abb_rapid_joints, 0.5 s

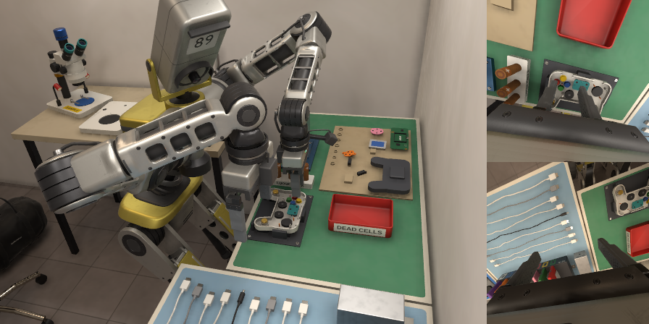R joints 158 60 -131 105 -56 103 -143, 354 -317 247, 0 0 -100, 0 100 0, 110. L joints 124 11 -112 111 -63 67 95, 337 -8 79, 3 0 -100, 13 -99 1, 41. Torso joints 278. Base. Camera 607 -848 738, -37 75 -54, 92 39 -9
T_ROB_R: MoveAbsJ [158.2,59.8,-130.9,104.8,-56.0,103.4,-142.8], vmax, fine, tool0;
T_ROB_R: g_MoveTo 110.0;
T_ROB_L: MoveAbsJ [123.9,11.1,-111.8,110.5,-63.5,67.0,95.2], vmax, fine, tool0;
T_ROB_L: g_MoveTo 40.6;
Set_torso [278.2];
Set_base [0.0,0.0,0.0];

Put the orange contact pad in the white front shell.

T_ROB_L: MoveAbsJ [131.5,36.2,-119.4,123.6,-72.7,69.5,89.0], vmax, fine, tool0;
